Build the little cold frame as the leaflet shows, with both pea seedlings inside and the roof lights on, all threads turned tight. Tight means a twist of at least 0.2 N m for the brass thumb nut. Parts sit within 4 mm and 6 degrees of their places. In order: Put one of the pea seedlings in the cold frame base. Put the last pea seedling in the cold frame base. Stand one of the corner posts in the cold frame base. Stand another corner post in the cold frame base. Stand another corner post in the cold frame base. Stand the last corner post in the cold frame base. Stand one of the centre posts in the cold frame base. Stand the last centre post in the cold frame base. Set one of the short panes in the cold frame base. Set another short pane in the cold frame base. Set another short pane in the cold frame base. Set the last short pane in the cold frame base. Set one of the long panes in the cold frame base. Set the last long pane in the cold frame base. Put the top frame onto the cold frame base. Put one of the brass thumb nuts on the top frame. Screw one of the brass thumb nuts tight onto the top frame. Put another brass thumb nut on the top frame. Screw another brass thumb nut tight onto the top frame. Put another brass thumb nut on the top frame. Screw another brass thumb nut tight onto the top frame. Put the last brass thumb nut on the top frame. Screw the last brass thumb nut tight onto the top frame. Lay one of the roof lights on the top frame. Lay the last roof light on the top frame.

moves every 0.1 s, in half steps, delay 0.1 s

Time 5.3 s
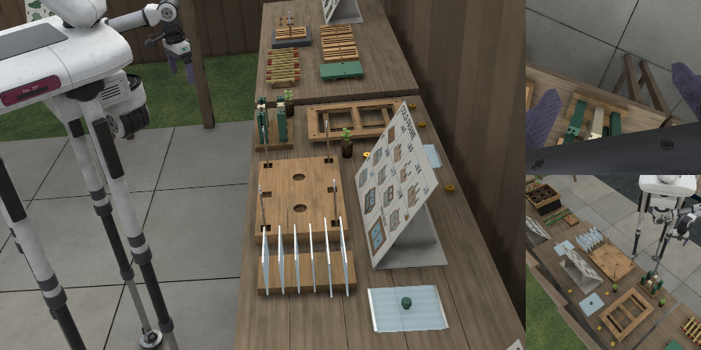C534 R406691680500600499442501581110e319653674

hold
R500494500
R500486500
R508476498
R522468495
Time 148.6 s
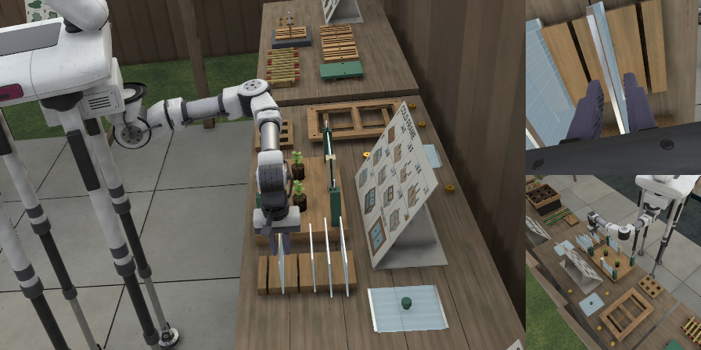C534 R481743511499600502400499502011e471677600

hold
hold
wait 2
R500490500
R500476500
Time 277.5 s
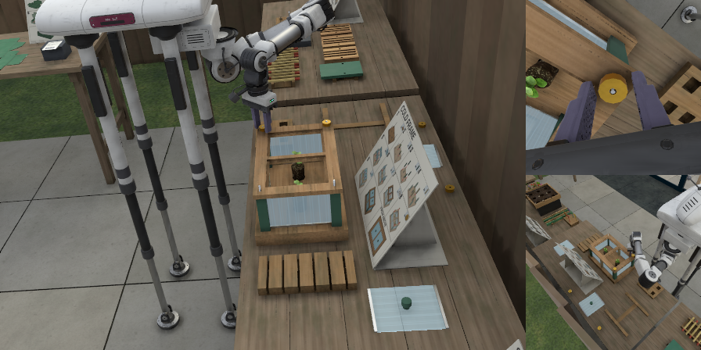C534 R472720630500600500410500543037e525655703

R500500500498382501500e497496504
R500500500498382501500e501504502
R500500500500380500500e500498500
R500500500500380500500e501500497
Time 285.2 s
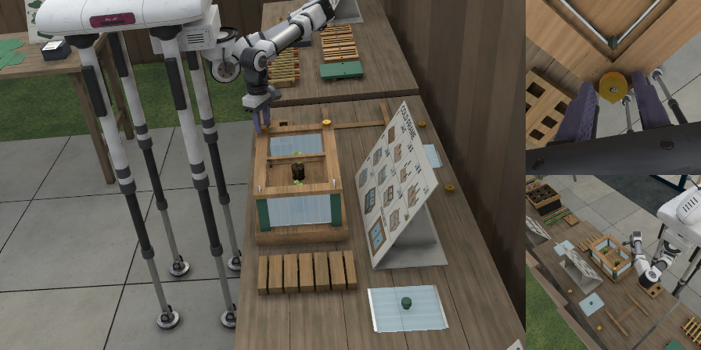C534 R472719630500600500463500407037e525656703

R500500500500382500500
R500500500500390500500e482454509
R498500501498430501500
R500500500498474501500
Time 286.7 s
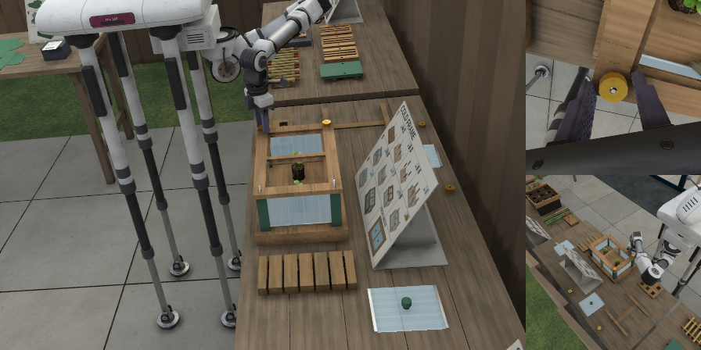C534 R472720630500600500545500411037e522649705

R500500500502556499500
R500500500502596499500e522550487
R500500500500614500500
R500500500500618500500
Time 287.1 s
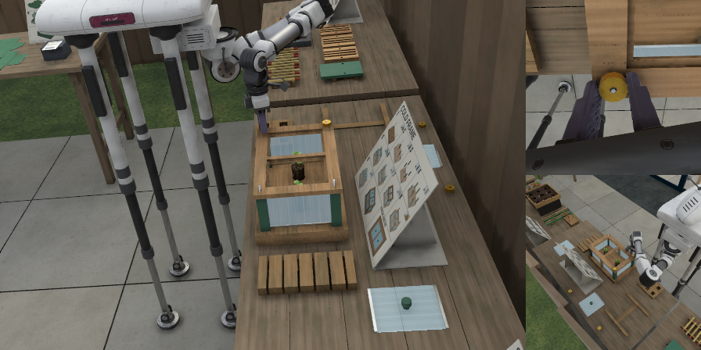C534 R472720630500600500497500400026e525658703

R500500500499618498500e517558485
R499500498500618500500
R499498498500618500500
R499498498500618500500e513558480
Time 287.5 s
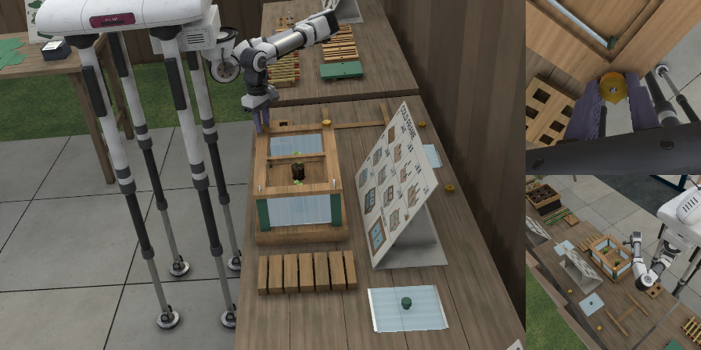C534 R472720630500600500421500438026e529670699

R499498498499620498500e506536486
R499498498499620498500e502512495
R499498498499618498500e500500500
R499498498500618500500e500500500
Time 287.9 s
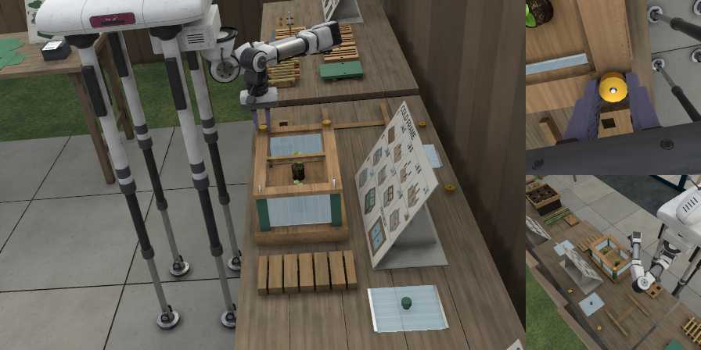C534 R472720630500600500402500521026e530675698

R499498498500618500500e498494501
R499498498499618498500e498494501
R499498498499620498500e499498498
R499498498499620498500e500498500
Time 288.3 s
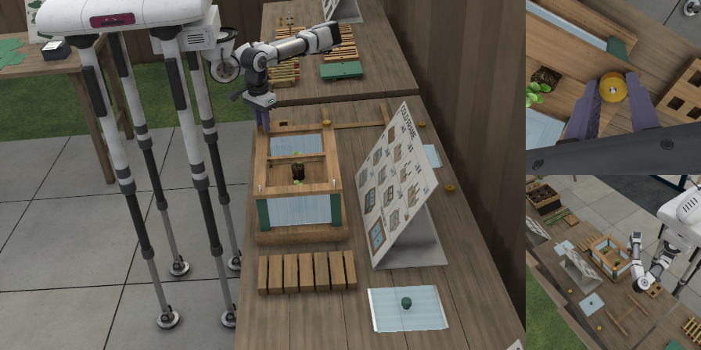C534 R472720630500600500454500589026e530675698

R499498498500618500500e499498498
R499498498502618499500e501496497
R499498498499620498500e499498498
R499498498499620498500e500498500
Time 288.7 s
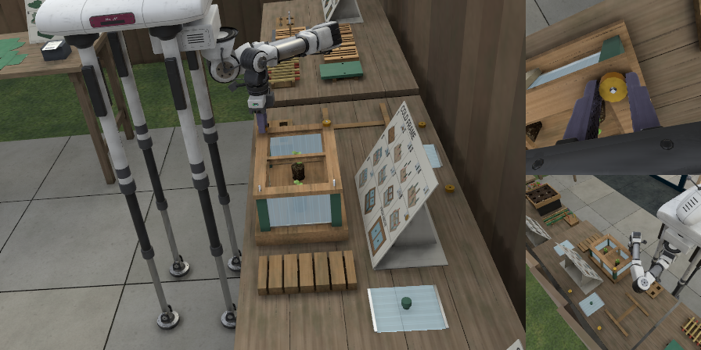C534 R472720630500600500539500592026e530675698

R499498498500618500500e500500500
R500498500502618499500e500496500
R500498500501618497500e499494498
R500498500499618498500e498494501
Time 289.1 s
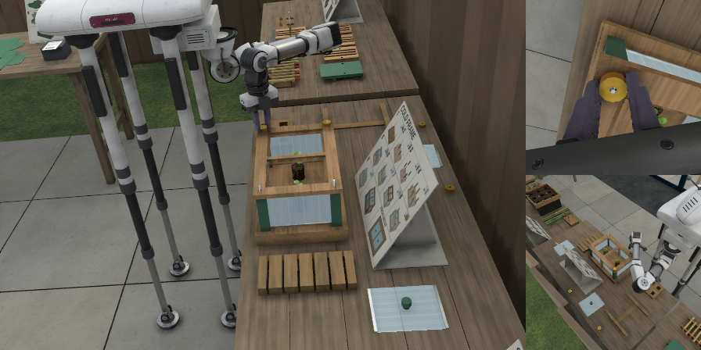C534 R472720630500600500598500519026e530675698

R500498500499620498500
R500498500499612498500
R500498500499570498500
R500498500499526498500
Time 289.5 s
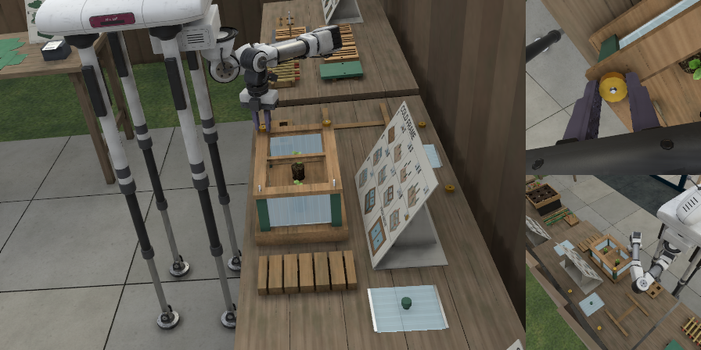C534 R472720630500600500587500450026e530680696

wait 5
R500496500
hold
hold
R500496500500494500511
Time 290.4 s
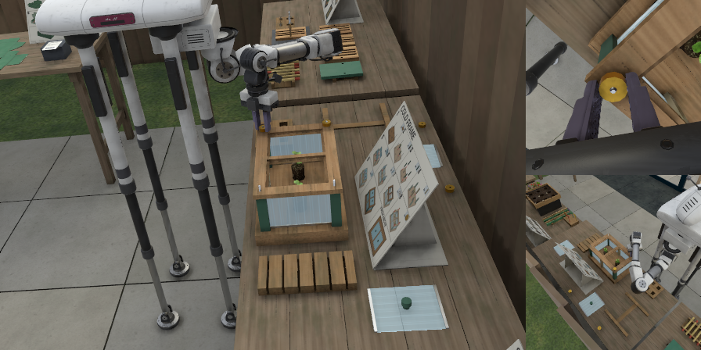C534 R472720630500600500584500446026e530680696

R500496500500480500500
R500496500500442500500
R500496500500404500500
R500496500500386500500
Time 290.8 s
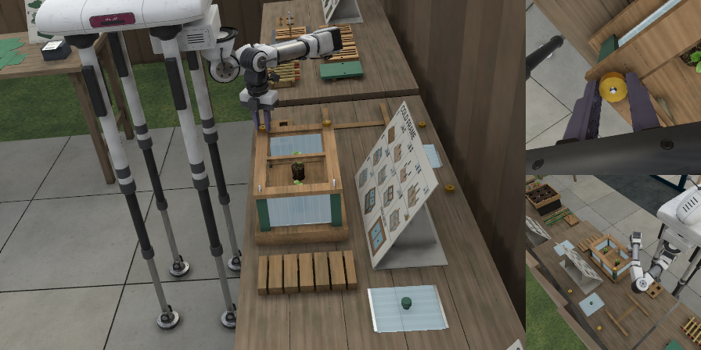C534 R472720630500600500599500484037e530675698

R500500500501382502500
R500500500499382503500
R500500500498380501500e483440520
R500500500500380500500
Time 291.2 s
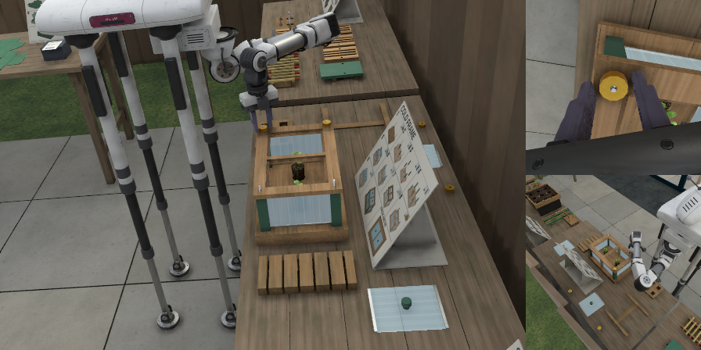C534 R472719630500600500583500556037e527663701

R500500500501382502500
R500500500499382503500e489472510
R500500500498382501500e493482508
R500500500498382501500e499500503
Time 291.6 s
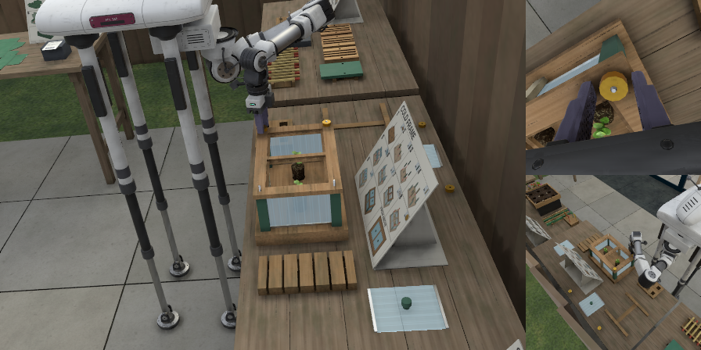C534 R472719630500600500509500600037e524655703

R500500500500380500500e502502499
R500500500500380500500e502502499
R500500500498382501500e500502500
R500500500498382501500e497496504
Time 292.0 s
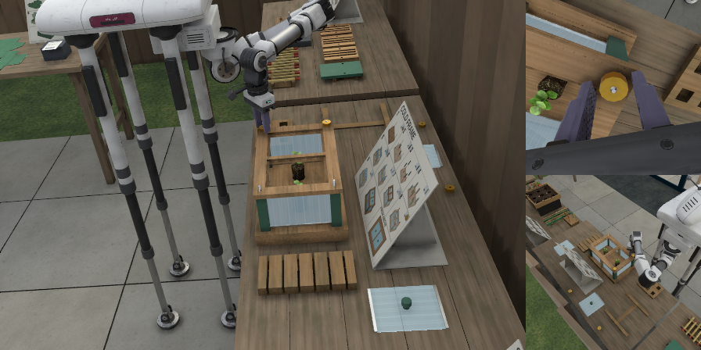C534 R472719630500600500429500570037e524655703

R500500500498380501500e500502500
R500500500500380500500e500498500
R500500500501382502500e500498500
R500500500499382503500e502510499
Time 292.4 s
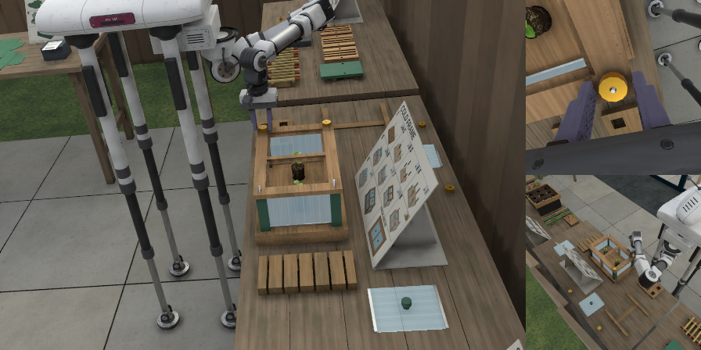C534 R472719630500600500400500490037e524654703

R500500500498382501500e501504502
R500500500500380500500e502502499
R500500500500380500500e499498498
R500500500500382500500e502500499
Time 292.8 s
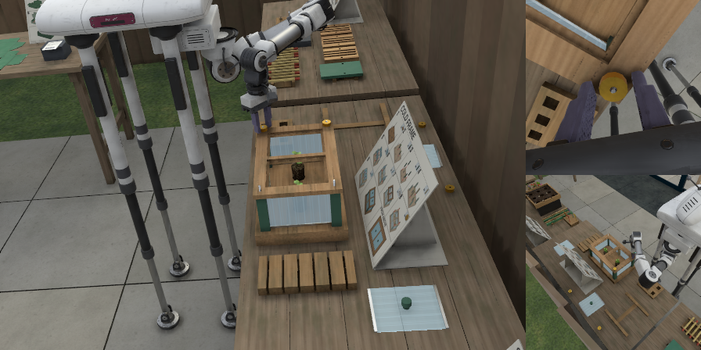C534 R472719630500600500444500417037e524655703

R500500500500382500500e498490501
R500500500500382500500e498492501
R500500500500388500500e493482504
R500500500498430501500
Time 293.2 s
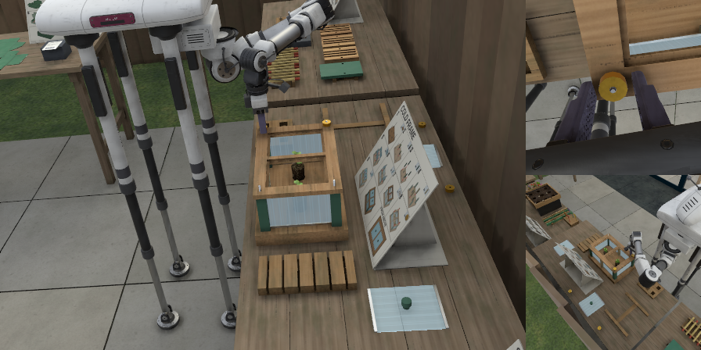C534 R472719630500600500527500404037e524653703

R498500501500474500500
hold
hold
hold
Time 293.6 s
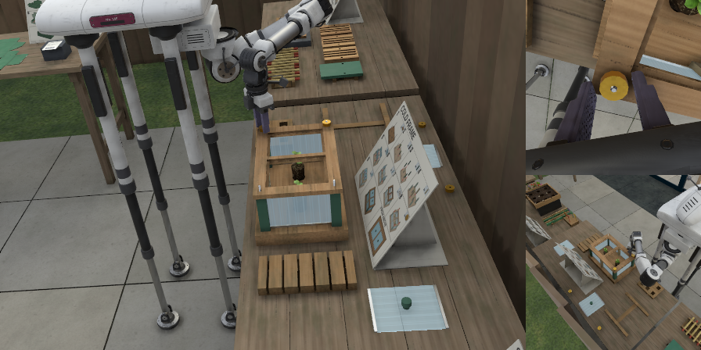C534 R472719630500600500547500412037e523651704

hold
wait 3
R500502500500506500463
R500502500500518500500
R500500500500556500500
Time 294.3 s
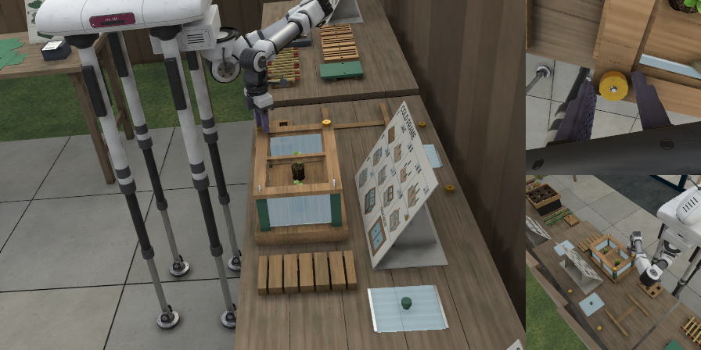C534 R472720630500600500541500409036e523652703

R502498499500596500500
R500500500500616500500e523562489
R500498500500618500500
R500498500500618500500
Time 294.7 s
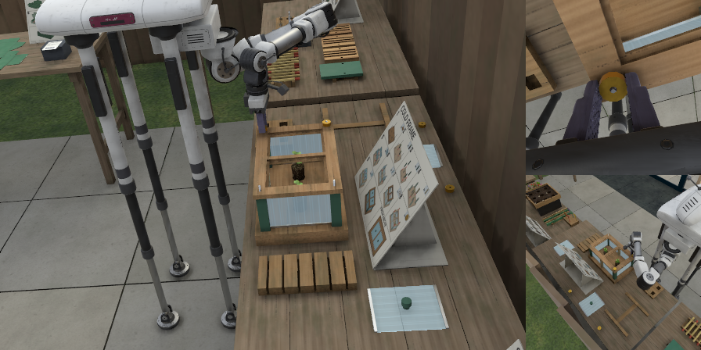C534 R472720630500600500466500406026e527663701

R500498500499618498500e513554485
R500498500499620498500
R500498500500620500500
R500500500502618499500e504516494
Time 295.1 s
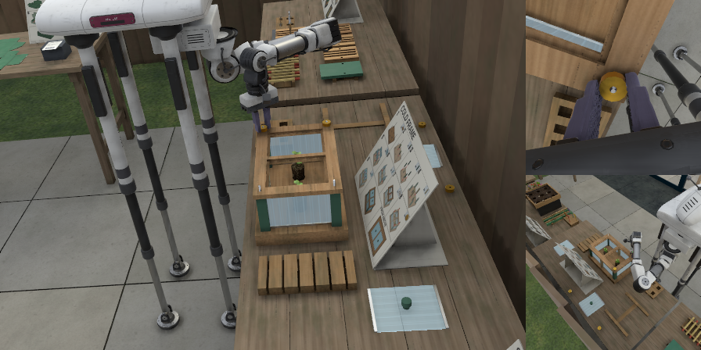C534 R472720630500600500406500467025e530675698

R500498500502618499500e501500497
R500500500501618497500e500494500
R500498500499620498500e499502498
R500498500499620498500e498496501
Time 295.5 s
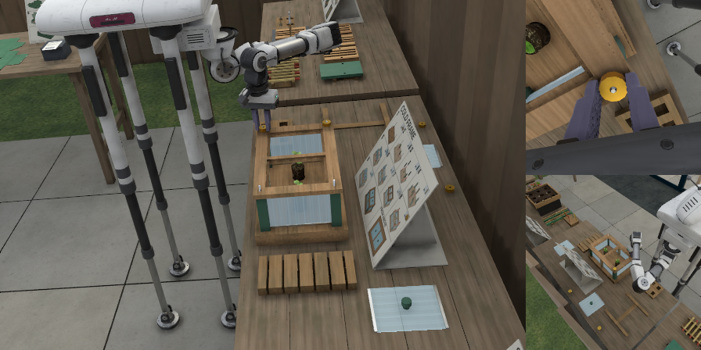C534 R472720630500600500414500551025e530675698

R500498500501620497500e501500497
R500498500501618497500e499494498
R500498500501618497500e501500497
R500498500500618500500e498496501
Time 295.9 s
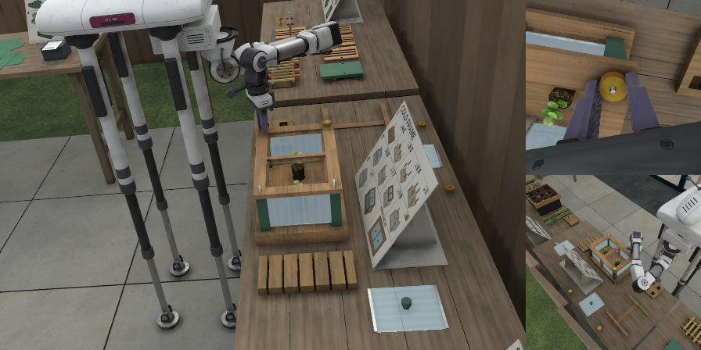C534 R472720630500600500484500599025e530675698

R500498500500620500500e498498501
R500498500501620497500e500494500
R500498500501620497500e501498497
R500498500501618497500e502498499
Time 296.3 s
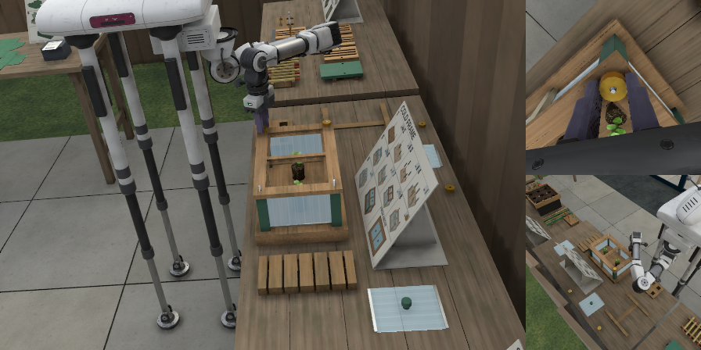C534 R472720630500600500574500567025e530675698

R500498500502610499500e502508495
R500498500502572499500
R500498500500528500500
hold
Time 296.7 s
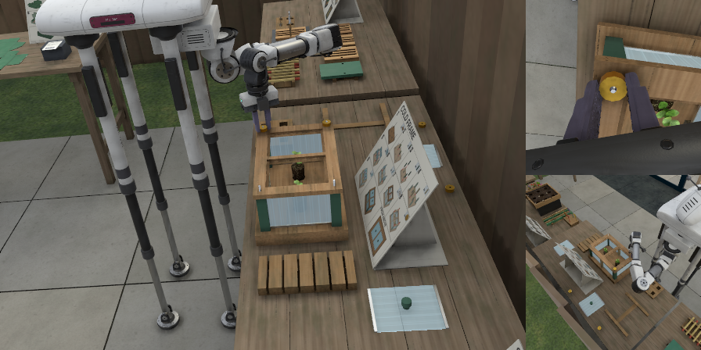C534 R472720630500600500595500532025e530676697

hold
R500498500500502500500
hold
R500498500500526500500e496480506
R500498500500570500500e498488505
R500498500500578500500
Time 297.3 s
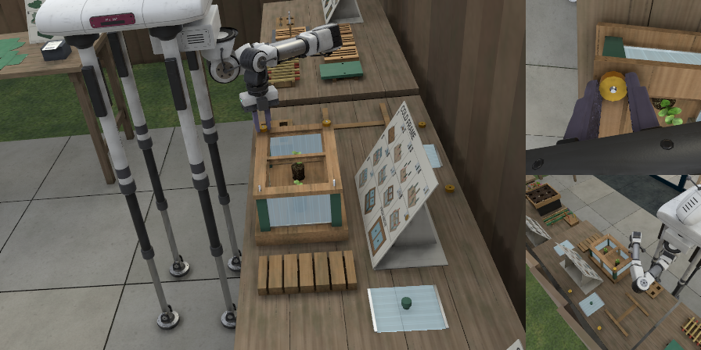C534 R472720630500600500598500519026e530675698

R500500500500544500500
R500500500499514498500
hold
hold
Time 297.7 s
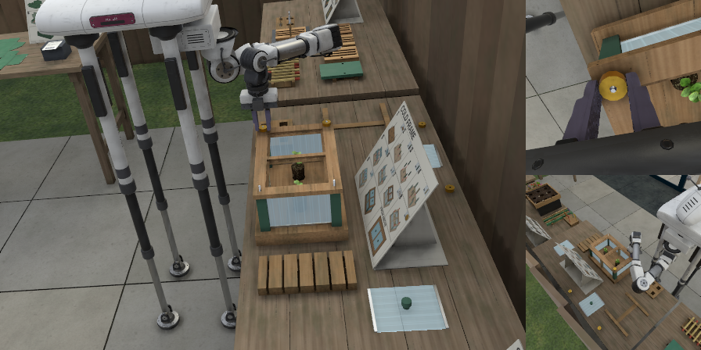C534 R472720630500600499599500490026e530677697

R500500500502494499511
R500500500500482500500
R500500500500450500500
R501500502500424500500
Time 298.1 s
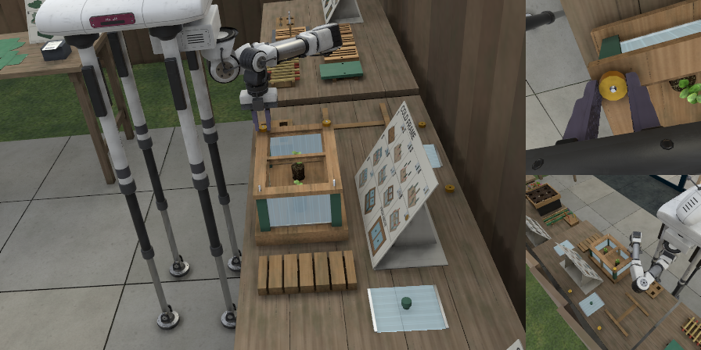C534 R472720630500600500600500500027e530674698

R500500500500442500500
R500500500
R500500500
hold
